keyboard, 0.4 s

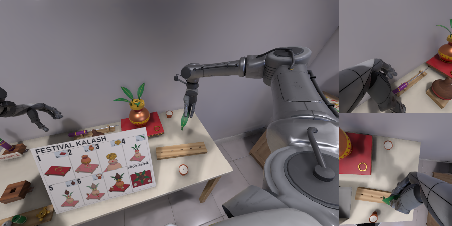R 92 485 518, -18 57 -80, 21 82 54, 0, tips 17 43 133, 25 57 135, 7 58 134, -12 53 131. L -589 475 455, 39 92 -5, 7 -8 -99, 79, tips 11 -3 134, 25 -98 136, 6 -99 135, -12 -99 131. Base. Head -26 42. Camera 1400, 0 67 74, 100 0 0

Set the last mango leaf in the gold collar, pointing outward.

R> a76 r61 w37 e27 L> x1
